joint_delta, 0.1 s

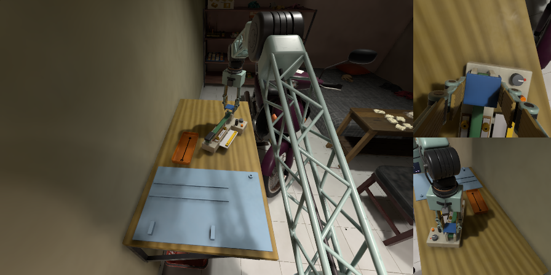R joints -8 58 57 0 65 33, 1043 137 159, 0 0 -100, -42 -91 0, 59. Torso joints 145. Camera 63 217 760, 73 6 -68, 9 -100 0

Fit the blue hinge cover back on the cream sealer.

R500500501501498500491
